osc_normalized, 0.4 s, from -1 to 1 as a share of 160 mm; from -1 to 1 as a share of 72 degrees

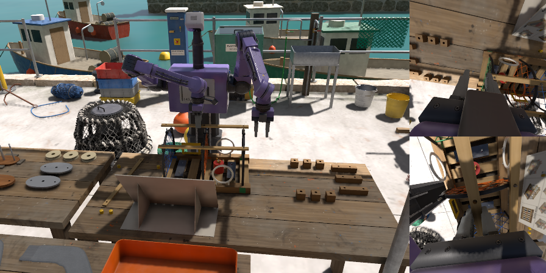R 335 36 309, 0 -1 -100, 100 4 0, 21. L 489 350 347, 0 0 -100, 0 -100 0, 38. Base. Camera 1839 289 1033, -88 -13 -46, -13 99 -2

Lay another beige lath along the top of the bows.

[0.001, 0.008, -0.014, 0.000, 0.000, 0.000, 1.00, 0.000, 0.000, 0.000, 0.000, 0.000, 0.000, 0.19, 0.000, 0.000, 0.000]
